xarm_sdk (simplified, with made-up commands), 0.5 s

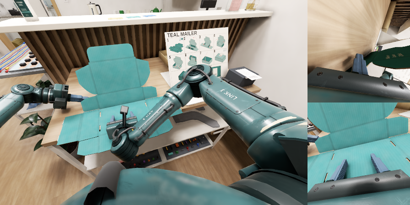R 460 8 837, 92 0 -40, 0 -100 0, 70. L 612 168 854, 11 -87 -48, -1 -48 88, 0. Base. Head -18 44. Camera 106 -25 1237, 68 -22 -69, -31 -95 0
right.set_servo_cartesian([459.6, 7.7, 836.6, -179.5, -66.4, -0.6])
right.set_gripper_position(541)
left.set_servo_cartesian([612.4, 168.4, 853.7, 118.6, -3.2, 5.1])
left.set_gripper_position(0)
base.move(0.0, 0.0, 0.0)
head.move(-18.0, 44.0)

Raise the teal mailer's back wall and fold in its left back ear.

right.set_servo_cartesian([458.4, 6.6, 826.6, -178.6, -64.5, -1.3])
left.set_servo_cartesian([614.0, 166.8, 851.7, 118.6, -3.1, 5.1])
left.set_gripper_position(3)
